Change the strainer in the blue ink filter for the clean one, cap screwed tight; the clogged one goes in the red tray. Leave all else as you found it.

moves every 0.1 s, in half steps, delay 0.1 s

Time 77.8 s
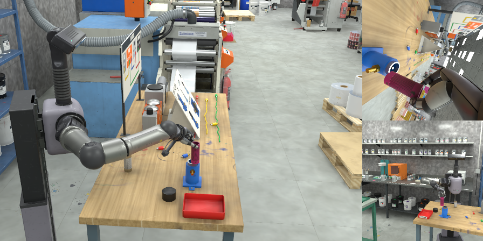C523 R519682610577562515481500598018t513517604i512559605m505538553r491535547e431656541

R524534376500538500500
R524538376500538500500
R524544378500536500500
R524556384500534500500
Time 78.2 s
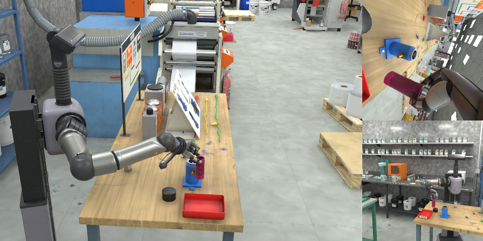C523 R523688589578562498502500600018t513517604i512559605m505538553r491535547e424665537

R522566396500530500500
R514554430500522500500
R506530464
hold
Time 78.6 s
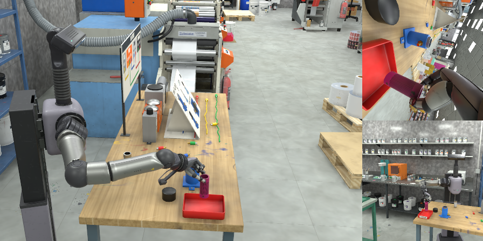C523 R526697573577562487517500598018t513517604i512558605m505538553r491535547e420670535

R498500500498502500500
hold
hold
hold
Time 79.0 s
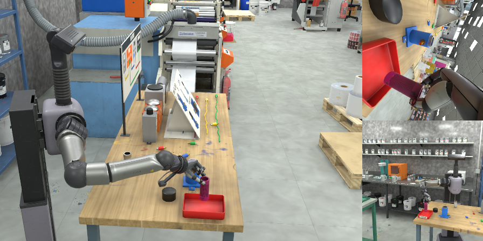C523 R526698572577562485519500598018t513517604i512558605m505538553r491535547e419671535

R500520504498500500500
R498544504
R498562502
R498564502498500500500
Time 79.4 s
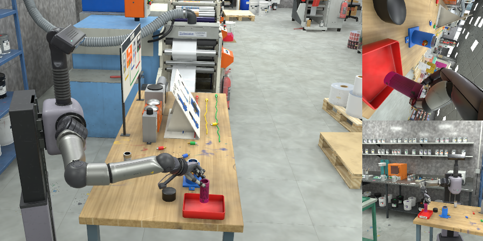C523 R526702572577562485519501598018t513517604i512558605m505538553r491535547e419671535

R498552502
R498536502
hold
Rt500522494r500501500
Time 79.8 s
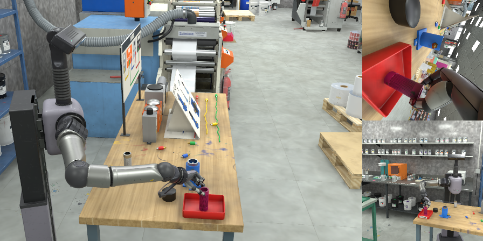C523 R526710572577562484519502598018t513517604i512558605m505538553r491535547e420671535

R500502502
R500500502
hold
hold
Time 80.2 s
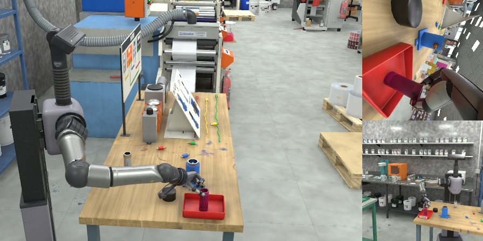C523 R526711572577562484519501598018t511518604i512559605m505538553r491536547e420671535

hold
hold
hold
R500500502
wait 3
Rt501512498i502489498
Rt501500500i500499500
Rt500498500i500501500
Rt500497500i500503500
Rt500497500i500504500
Rt500493500i500508500m500499502r500499502
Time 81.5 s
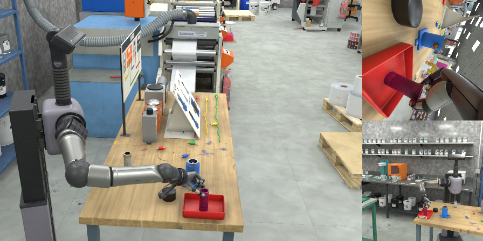C523 R526711572577562484519502598022t511515605i512561605m505538553r491536547e420670535

Rt501486500i500515500m500500505r500498505
Rt501483500i500519500m500500505r500498506
Ri501514500m500500505r500499505
Rm500500504r500499504
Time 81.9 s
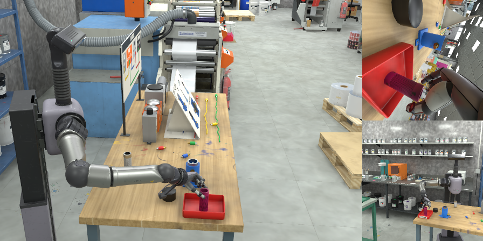C523 R527711572577562484519502598041t512503605i512576606m505537557r491534551e420670535

Rm500499504
Ri500501500
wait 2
R500496504
hold
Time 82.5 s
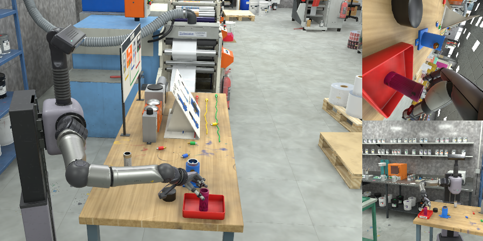C523 R527711572577562484519502598051t512495605i513583605m505536562r491533555e420670535

hold
R498496502
R498480502
R498452502
R490426508500494500500
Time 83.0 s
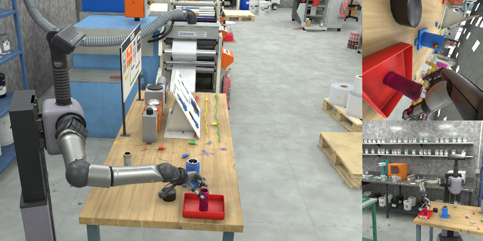C523 R527710572577562484519502598051t512495605i513583605m505536562r491533555e420670535

R474412520500486500500
R452424534500474500500
R432452548498462502500
R420480558498454502500
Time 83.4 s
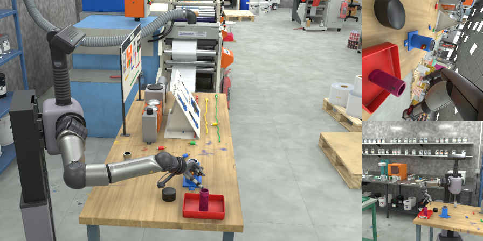C523 R524698575578562489513502599051t512495605i513583605m505536562r491533555e418672535

R414496564498450502500
R412502566498448502500
R412502566500448504500
R412502566500448504500
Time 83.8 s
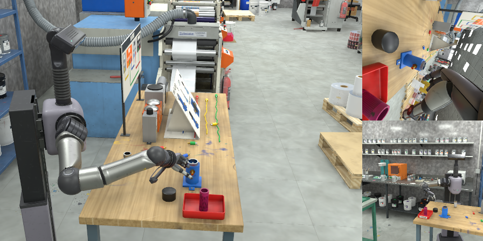C523 R510696585577563509487503599051t512495605i513583605m505536562r491533555e413677534

R412502568500448504500
R412502568498448502500
R414502568498448502500
R414502566498448504500
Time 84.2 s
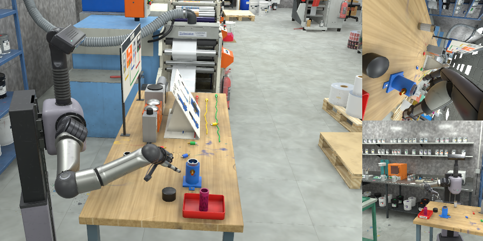C523 R496696596571564530459503591051t512495605i513583605m505536562r491533555e411680534

R414502566498448504500
R414502566498448504500
R414502568500450504500
R416502568500450504500
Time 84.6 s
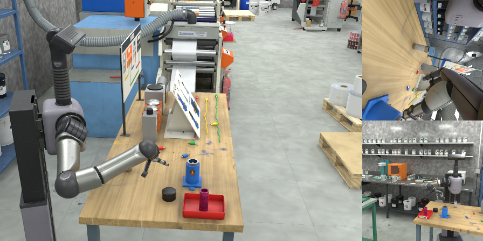C523 R482697607558566548434503575051t512495605i513583605m505536562r491533555e411680534

R416502568500450504500
R416502568498448504500
R416504568498448504500
R416506568498448502500
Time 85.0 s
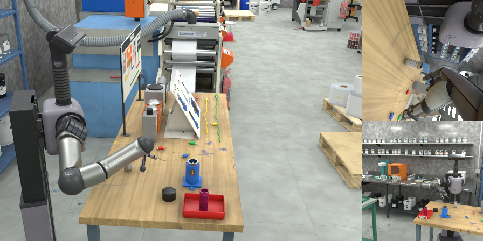C523 R467697619541567562416502554051t512495605i513583605m505536562r491533555e415676534

R416510568498450502500
R416512568498450502500
R416514570500450504500
R430512558500458504500
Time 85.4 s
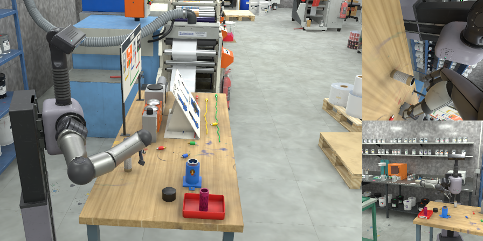C523 R453699630521568570404502528051t512495605i513583605m505536562r491533555e423666536

R456508538500472502500
hold
hold
hold
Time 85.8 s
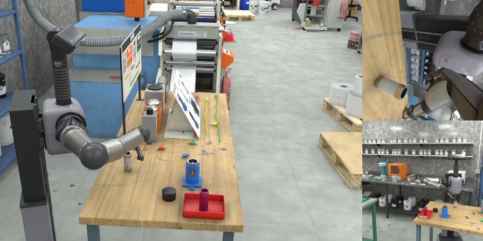C523 R444700637507569572400500509051t512495605i513583605m505536562r491533555e432656541

R498500502
R500502504t500504500i500496500
R500514512t500511500i500489500
R504526520t500511500i500489500
